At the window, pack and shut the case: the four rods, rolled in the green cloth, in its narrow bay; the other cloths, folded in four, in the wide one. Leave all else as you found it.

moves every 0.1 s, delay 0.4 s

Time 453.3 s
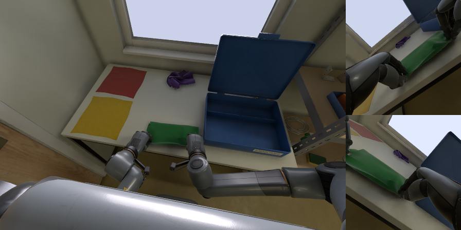C557 R521665315498595531511470595000t513541624i523547624m506549626r487547621e603597262 L473664318512595529477531408000t517455621i525442625m506444624r487449621e432609200 E510556

R501500502t504507496i500503500m500505499r499508501 L500499502t501501499i500504497m500497499r499491501
R501499502501500500500t503489500i502517501m500513500r498521502 L501498503501500499500t500515502i501494499m500490500r499488500
R500498503t503483500i502520501m500515500r499515500 L501498503t500519503i501490500m500488501r499485500
R501498502501500500500t504482500i502520499m500512499r499509499 L501498502501500500500t500519503i501489501m500490501
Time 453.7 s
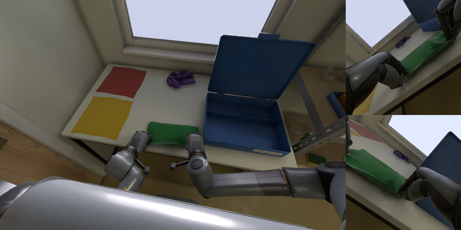C557 R521665315498595531511469595000t513541624i523547624m506549626r487547621e603597262 L473664318512595529477531408000t517455621i525442625m506444624r487449621e432609200 E510556

R501498502t501490500i501510500m500509500r500505499 L500498502501500500500t500509501
R501499502501500500500t500498500i500503500m500505500 L501498502i500498500m500499500
R501499502 L501498503501500500500r500499500
R501499502501500500500i500498500 L501498503e497501502
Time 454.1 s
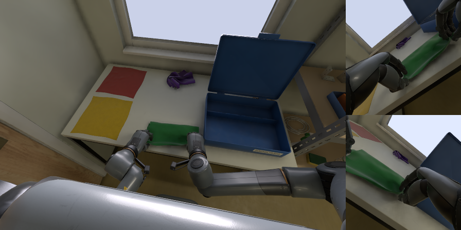C557 R522664316498595532511468594015t516530624i525563625m506562625r486564622e603596262 L473664319513595530477532408018t517469623i525435624m506434624r486436621e432609201 E510556

R501498502502500500500i500499500 L500498502501500499500e494501502
L500499501e496500501
Le499500500
hold
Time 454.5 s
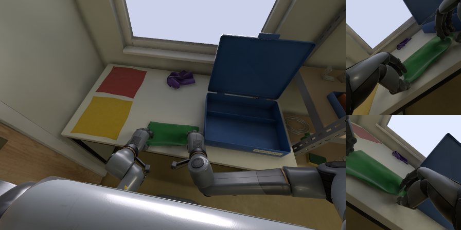C557 R522664317498594533511467594027t517525624i526569625m506568625r486568621e603596262 L473663320513594531477533409027t517475623i525431625m506432625r486432621e433609201 E510556

hold
R500498500 L500498500501500500500
R499497500501500499500 L500497500502500500500
R499494500502500499500 L500495499502500500500
R500492500503500500500 L500493500503500500500
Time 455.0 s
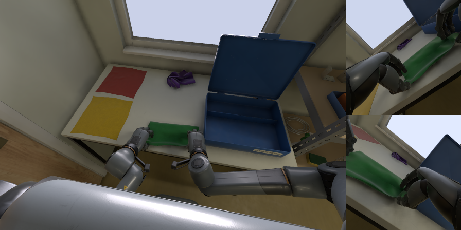C557 R522663318498594535511465593026t517525624i525568625m506568625r486568621e604596262 L473662321514594532477534409027t517475623i525431625m506432625r486432621e431610202 E510556

R500491501504500500500 L501490501504500499500
R499490501505500499500e500498503 L502490501505500499500
R498491503506500499500 L503492503506500499500
R498493506506500499500 L503494505506500498500
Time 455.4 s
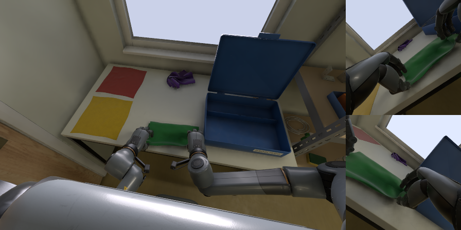C557 R522662318499593536510464593026t517525624i525568625m506568625r486568621e604596262 L473661321514593533477536410027t517475623i525431625m506432625r486432621e432609201 E510556

R499496509505500499500 L504497508505500498500
R499498511504500499500 L504499509504500499500
R498499510503499500500 L504500509503500500500
R498499508502500500500 L503500508503500500500
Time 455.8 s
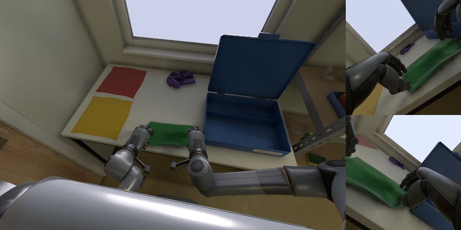C557 R522658319500590543510457590026t517525624i525568625m506568625r486568621e603596262 L474657322515590540478543412027t517475623i525431625m506432625r486432621e435608199 E510556

R499500506502500500500 L502500506
R500500504 L502500503
R500500502 L501500502
hold
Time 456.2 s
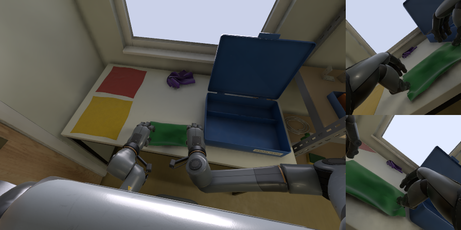C557 R521657323501587548509452587026t517525624i525568625m506568625r486568621e602596264 L476656325516587546478548415027t517475623i525431625m506432625r486432621e439610200 E510556

hold
R500500500
hold
R499500501500499501500 L501500500500501499500
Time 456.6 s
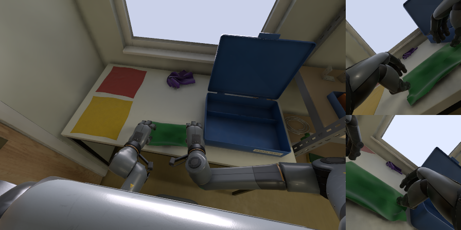C557 R521656325501587550509450586026t517525624i525568625m506568625r486568621e601596264 L477656327517587547478550416027t517475623i525431625m506432625r486432621e440611201 E510556

R499501502499497501500 L502500501500502499500
R498502503499495502500 L503501503499504498500
R496503503499494503500 L503501504498505498500
R495503504499493503500e504491505 L504501505498506497500
R495504504499492504500 L505502505498507497500
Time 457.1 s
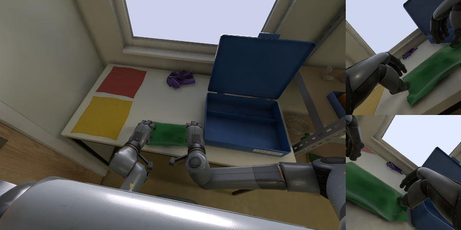C557 R520657325499587550508450586026t517525624i525568625m506568625r486568621e601596264 L477656327518586547478550416027t517475623i525431625m506432625r486432621e439611201 E510556

R496505503499493504500 L505504505498507497500
R496507501498494503500 L505504504497506497500
R497507500 L504505503498505497500
R497507498 L503506502499504498500
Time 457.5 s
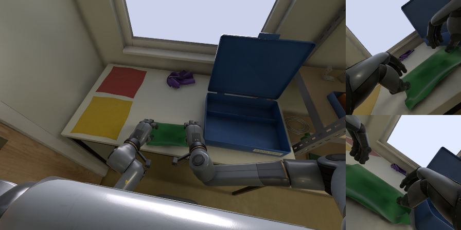C557 R519658326493587548503452588026t517525624i525568625m506568625r486568621e603593265 L479657329523587544474549417027t517475623i525431625m506432625r486432621e430612206 E510556

R497507496 L502507499499503499500
R498506495 L501507497
R499504493 L500506496
R499503492 L500505494
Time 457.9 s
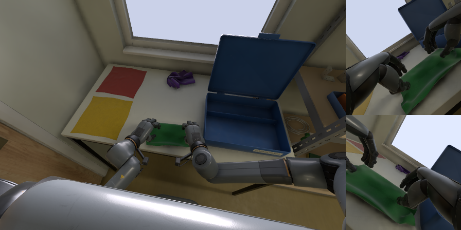C557 R517661327485588546498454589026t517525624i525568625m506568625r486568621e604592266 L481659330531587538468548418027t517475623i525431625m506432625r486432621e420613214 E510556

R499502491 L499504493
R498501491 L499502492
R499501492e500500500 L498501492
R499500492 L499500492
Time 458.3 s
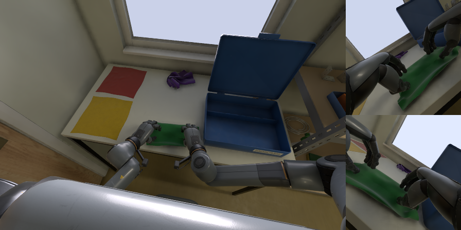C557 R516663325485588546498454589026t517525624i525568625m506568625r486568621e603594265 L482662329533587537466547418027t517475623i525431625m506432625r486432621e418612215 E510556

R498500492 L499500492
R498500491 L499500492
R498500491 L498500492
R499500492 L498500492
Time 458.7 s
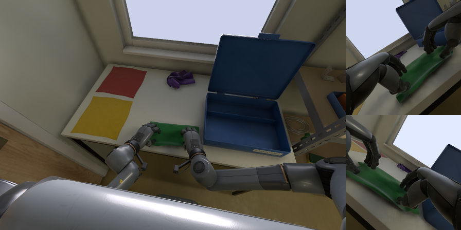C557 R515664321485588546498453588026t517525624i525568625m506568625r486568621e603595264 L481663326532587537466547418027t517475623i525431625m506432625r486432621e419611212 E510556

R499500492 L499500492
R499500493 L499500494
R499500495 L499500495
R499500497 L499500497
